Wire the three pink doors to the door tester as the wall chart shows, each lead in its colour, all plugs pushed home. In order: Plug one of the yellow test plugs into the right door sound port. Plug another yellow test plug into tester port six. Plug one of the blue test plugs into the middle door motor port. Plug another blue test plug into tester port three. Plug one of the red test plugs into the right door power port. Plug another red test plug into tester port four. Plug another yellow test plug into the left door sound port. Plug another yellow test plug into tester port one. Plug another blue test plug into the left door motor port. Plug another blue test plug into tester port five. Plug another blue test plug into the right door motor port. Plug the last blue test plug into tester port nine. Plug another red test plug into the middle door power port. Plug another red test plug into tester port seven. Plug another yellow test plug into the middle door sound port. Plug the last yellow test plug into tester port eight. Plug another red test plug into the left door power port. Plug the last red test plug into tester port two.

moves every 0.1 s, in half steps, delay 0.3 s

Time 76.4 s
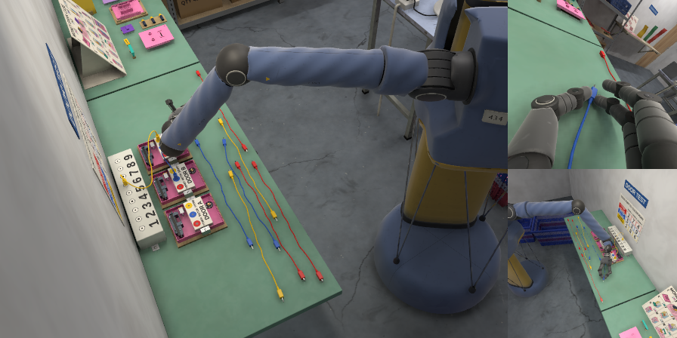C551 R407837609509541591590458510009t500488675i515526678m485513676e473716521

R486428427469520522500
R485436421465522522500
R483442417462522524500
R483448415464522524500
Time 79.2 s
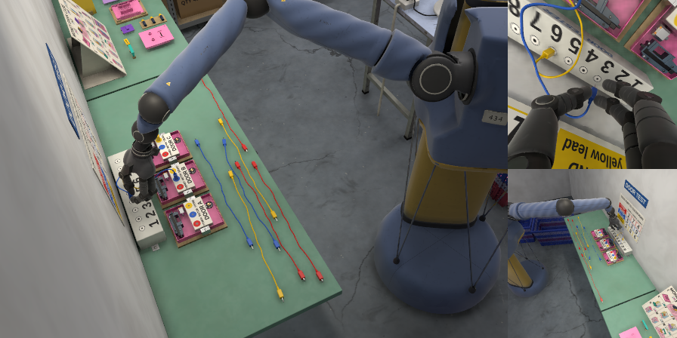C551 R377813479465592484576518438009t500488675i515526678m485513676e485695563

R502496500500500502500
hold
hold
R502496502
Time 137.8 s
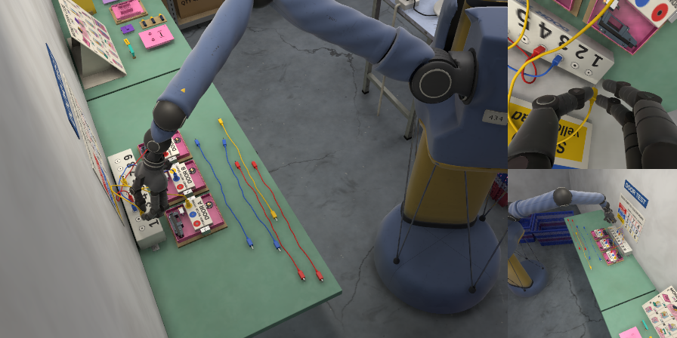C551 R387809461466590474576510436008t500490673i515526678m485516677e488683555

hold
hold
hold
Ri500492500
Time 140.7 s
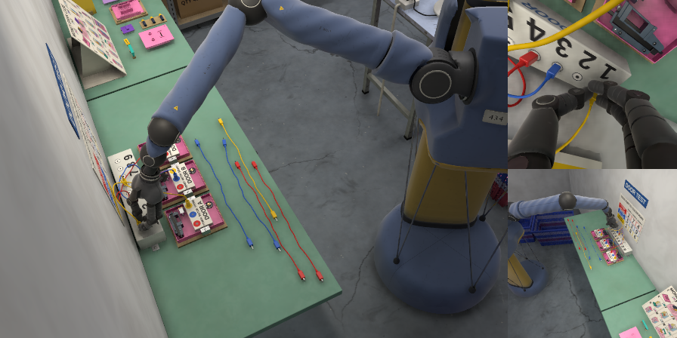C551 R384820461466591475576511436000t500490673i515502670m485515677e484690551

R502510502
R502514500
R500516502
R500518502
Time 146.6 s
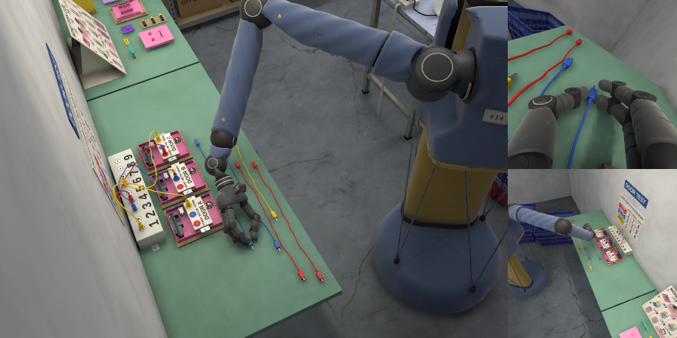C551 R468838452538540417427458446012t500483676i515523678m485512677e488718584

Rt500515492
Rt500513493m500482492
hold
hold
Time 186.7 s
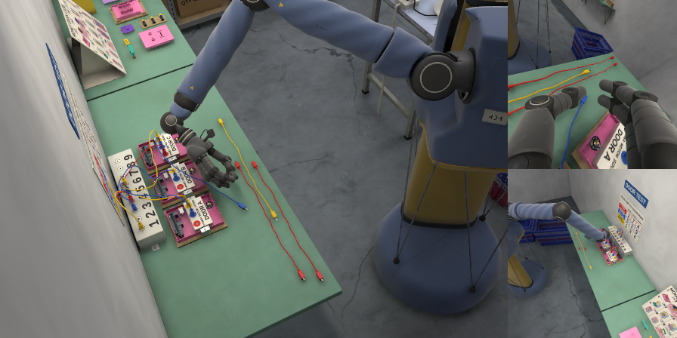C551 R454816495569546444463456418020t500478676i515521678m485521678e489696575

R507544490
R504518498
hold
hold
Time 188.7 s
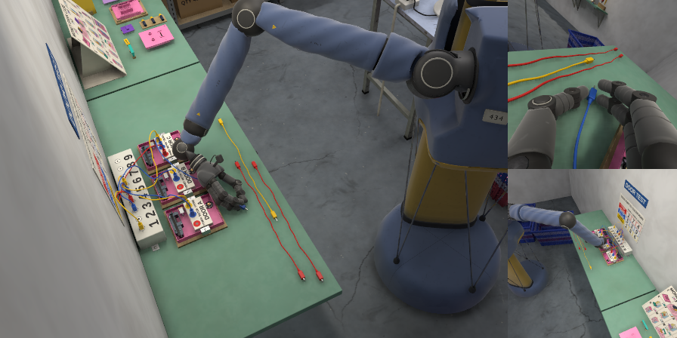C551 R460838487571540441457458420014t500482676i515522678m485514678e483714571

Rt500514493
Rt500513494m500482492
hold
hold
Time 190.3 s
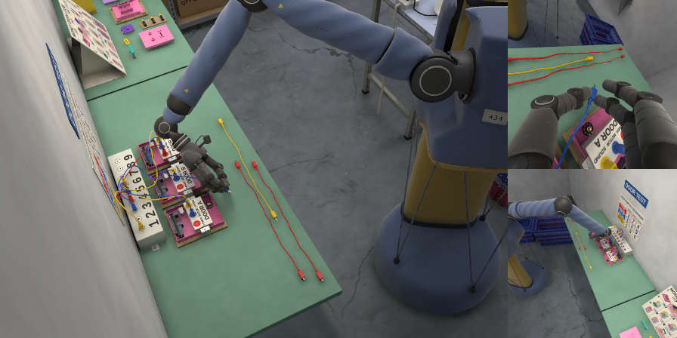C551 R446818493564561453483452414009t500488674i515526678m485513677e489686563

R432456534507478543500e517442443
R426456538507476545500e516446437
R424460537507476547500
R421464539507476547500
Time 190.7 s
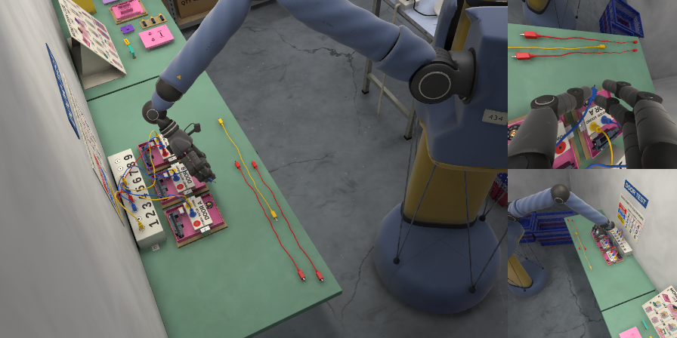C551 R432810500550578464509453412009t500488674i515526678m485513677e494670552

R421468539507476547500
R421472541507478547500
R421476543505478546500
R419480543505476546500e503492456
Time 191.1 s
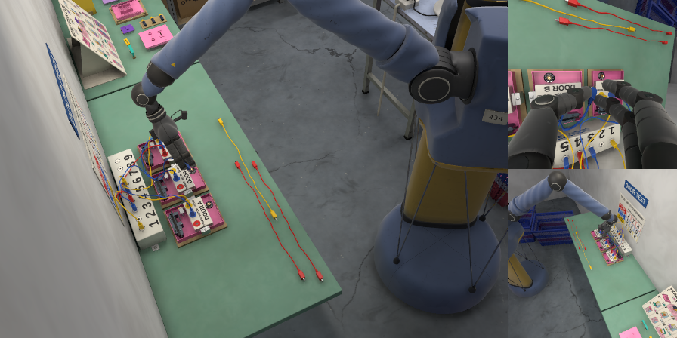C551 R414803508527593475539465415009t500488674i515526678m485513677e498659538

R419484545507476549500e499498458
R417488543507478549500e494506470
R417490543505478546500e487514483
R415496545505478546500
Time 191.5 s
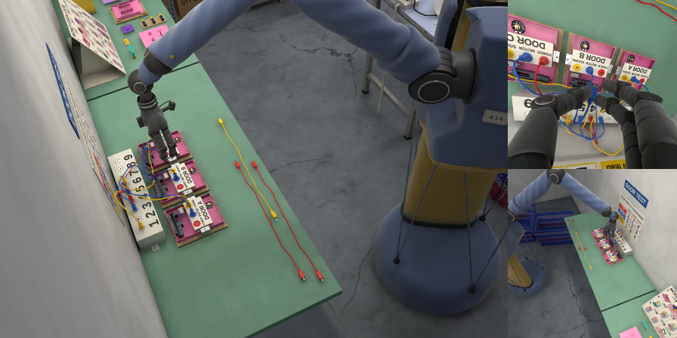C551 R395800517499598482562486423009t500488674i515526678m485513677e501654529

R413502547505478546500
R407512544504484534500
R401522544501492520500e444586527
R408540537499496510500
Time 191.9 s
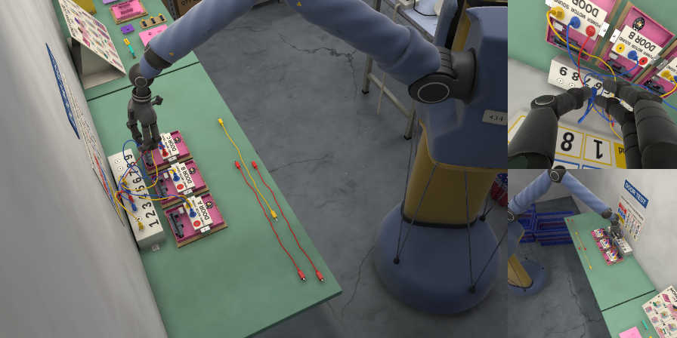C551 R376799526470594483575512435009t500488674i515526678m485513677e499656527

R422558527
R451560513
R478550505
R496528500
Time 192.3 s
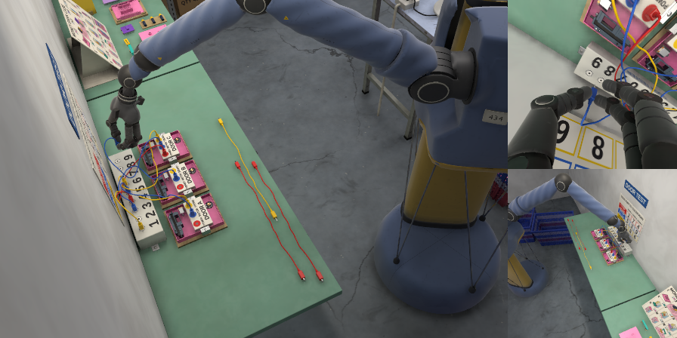C551 R355807533464591482577518439009t500488674i515526678m485513677e488674532

hold
hold
R502498502500502502500
hold
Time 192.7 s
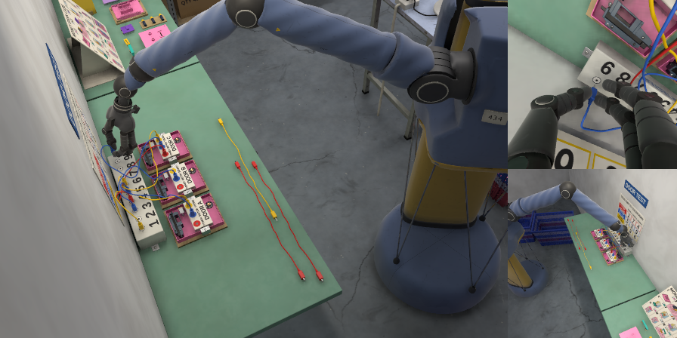C551 R352814534463591482576519438009t500488674i515526678m485513677e485680533

hold
hold
hold
hold
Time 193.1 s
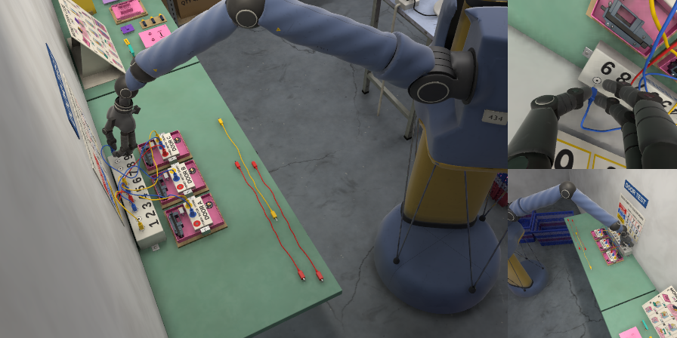C551 R352815534462591482576520437009t500488674i515526678m485513677e485680533

R504494500
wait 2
R504496502
hold
Ri500493502
Ri500485495
Ri500485495
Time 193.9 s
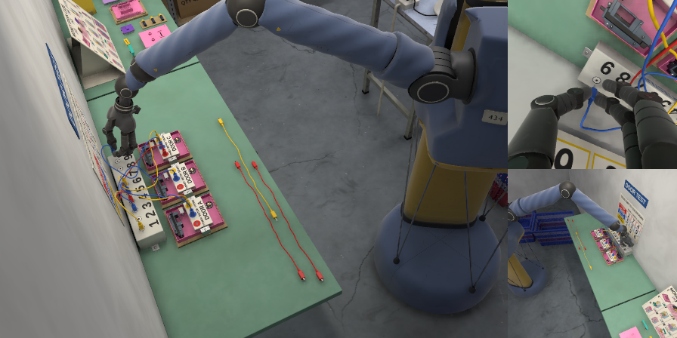C551 R352814534462591482576520437009t500488674i515526678m485513677e485680533

Ri500485494
Ri500486494
Ri500487494
Ri500489495
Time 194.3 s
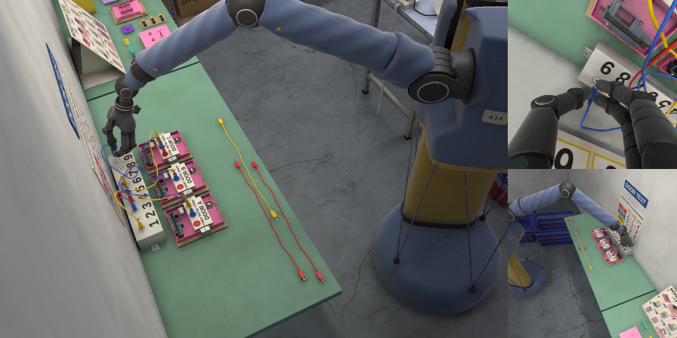C551 R352814534462591482576520437002t500488674i515511674m485513677e485680533

hold
hold
hold
R504504502498500498500
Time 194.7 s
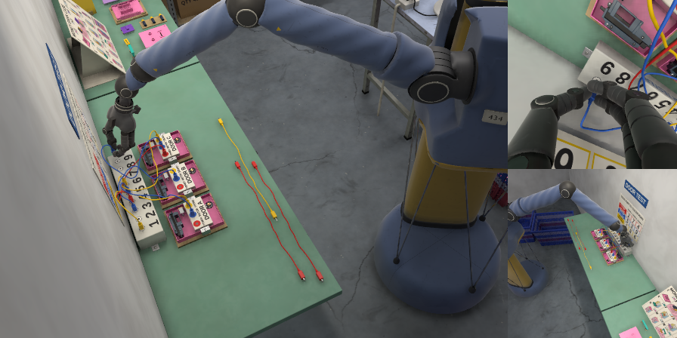C551 R352814534462591482576520437000t500488674i515499669m485513677e485680533

R506510502496500498500
R506512502
R504508502
R502506500
R500504498
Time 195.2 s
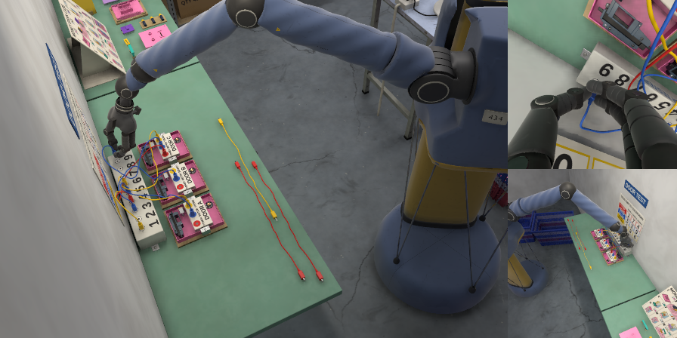C551 R353817534463591481576518437000t500488674i515499669m485513677e485681535

R500504498
R500504500
R500506502
R502506502
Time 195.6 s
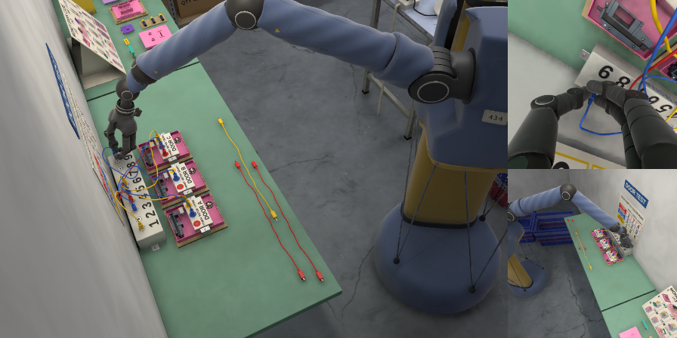C551 R352819534463591481576518437000t500488674i515499669m485513677e484683535

hold
hold
R502500500
hold
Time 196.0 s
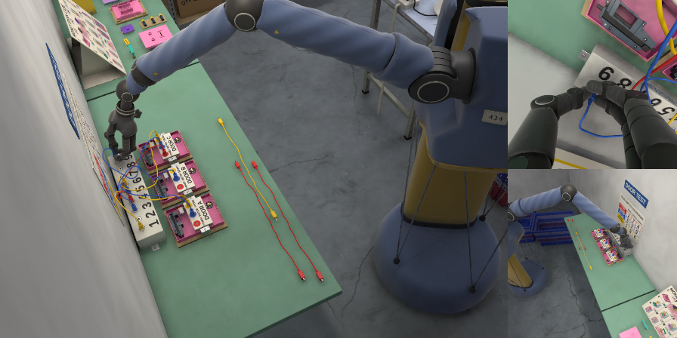C551 R352820534463591481576518437000t500488674i515499669m485513677e484684535

R502500502
R502502502
R502506500
R502510500
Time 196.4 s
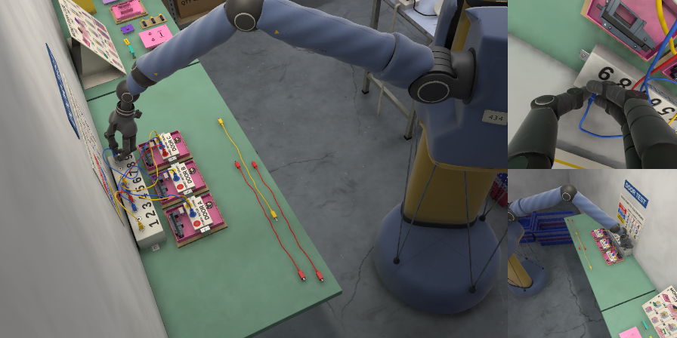C551 R352820534463591481576518437000t500488674i515499669m485513677e483684535

R500512502
R500510502
R502512500
R504514500
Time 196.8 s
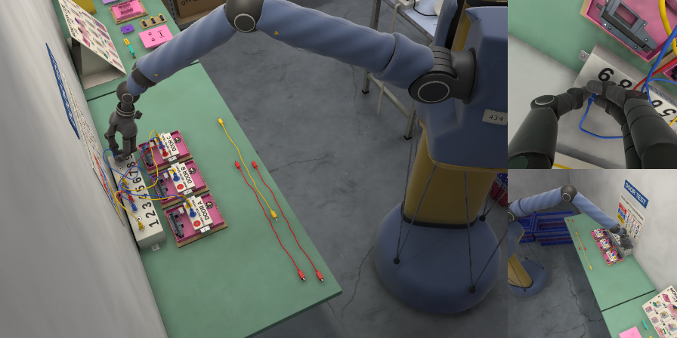C551 R352821533463591481576518437000t500488674i515499669m485513677e483685535

R502516502
R502520502
R502522500
hold
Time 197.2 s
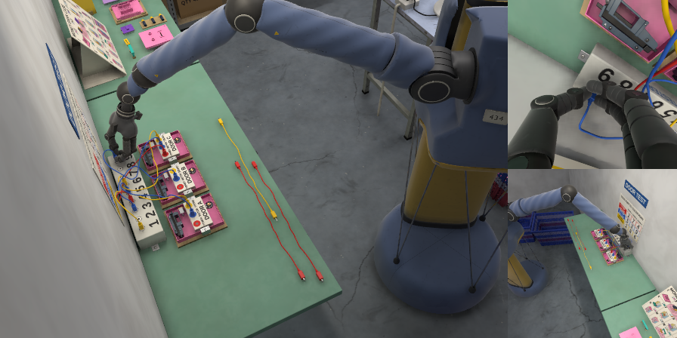C551 R352822533462591481576518437000t500488674i515499669m485513676e483686535

hold
R502504502t500511496m500484494
R504492502500500500500t500504498i500499499m500493498e492514496
R510476505t500499500i500501500m500500499
R518456507t500498500i500502501m500501500
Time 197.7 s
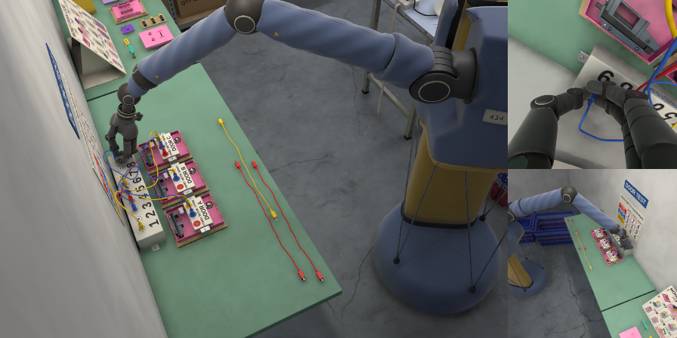C551 R352823533462591480576518437000t500488674i515499669m485513676e482687535

R533424512t500498499i500503500m500502499
R551404515502498500500t500497500i500506502m500502500
R570410510512490495500t500495501i500512505m500504501
R584430503523482489500t500495502i500514507m500504501
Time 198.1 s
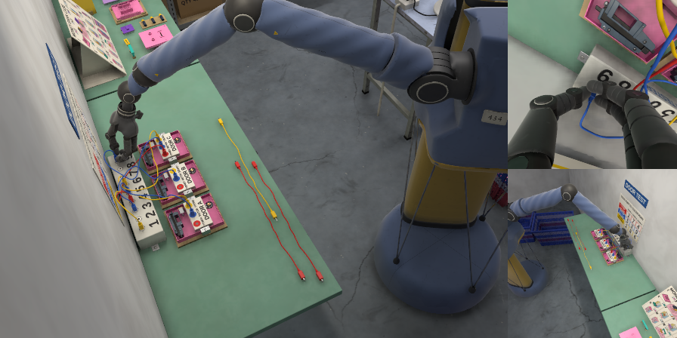C551 R354818534462591481576518437000t500486674i515500669m485515677e486677534

R586454497535474484500t500495502i500512506e531448424
R584472495543470483500i500508504m500502501e527460425
R585484491545468481500t500498501i500505502m500502501e524468427
R589490489545466481500e523476423
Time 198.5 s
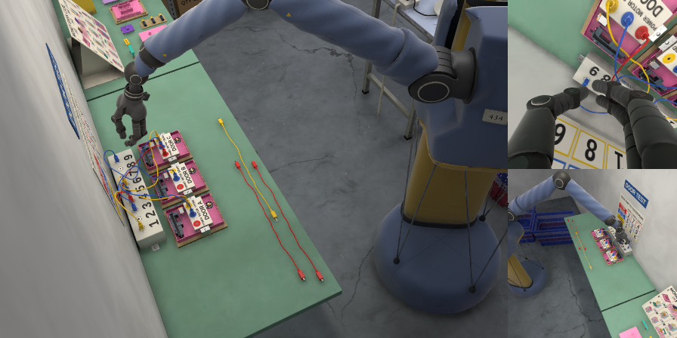C551 R370801536467594488582522447012t500481675i515513675m485518677e497659523

R589494489547466481500i500502500e521484419
R589500489547468481500i500502500e519492419
R589504487547468481500e515500421
R589508487547468481500e511506424
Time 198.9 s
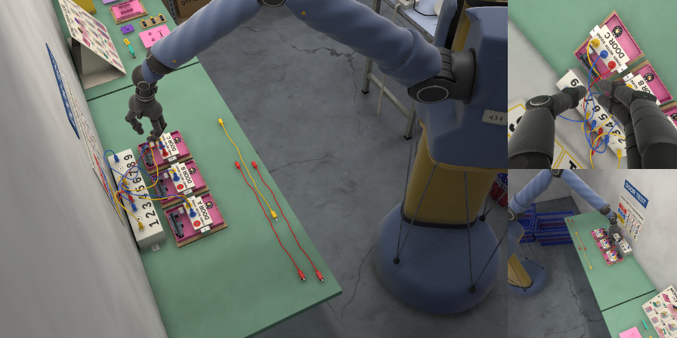C551 R388798535478597513594524476019t500478677i515519678m485520678e505650507

R589512487547468483500e506512428
R589516487547468483500e500518436
R589520487547468481500e491528443
R587524487547468481500e485536451
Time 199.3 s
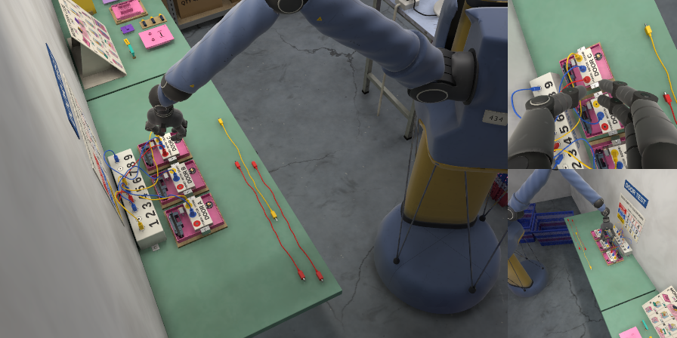C551 R406799533483590540599516507020t500478677i515521678m485520678e511647492

R587528487547468483500e474544458
R587532487547468483500e464554466
R587534487547468483500e452570471
R585540489547468483500e441584478
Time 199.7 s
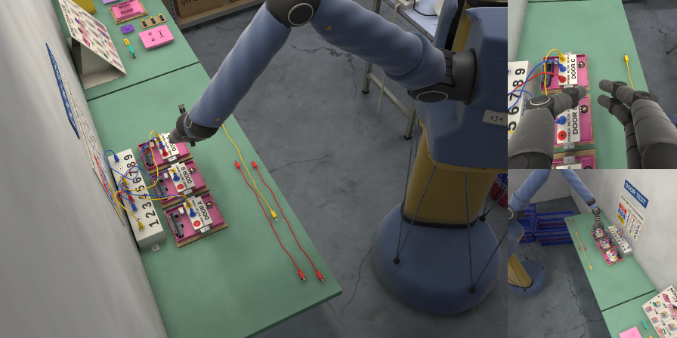C551 R425803531480575563594497534020t500478677i515521678m485520678e510650483

R573540490541472486500e439592482
R561542492533478488500e441594486
R557542491529482490500e452594469
R557560491520488493500
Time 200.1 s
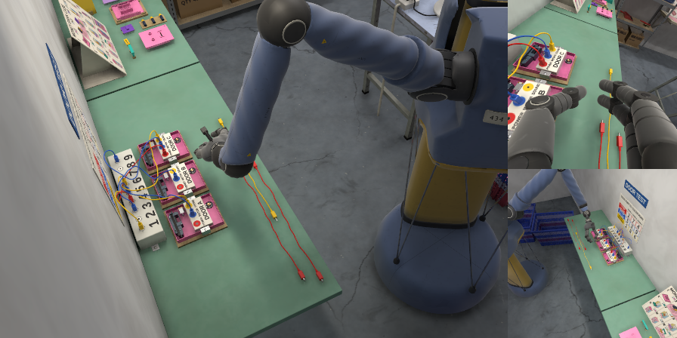C551 R442810528470554579582473550020t500478677i515521678m485520678e501663480

R555578491512494497500
R536574496e481586445
R516556501e500558440
R506526500e504530460
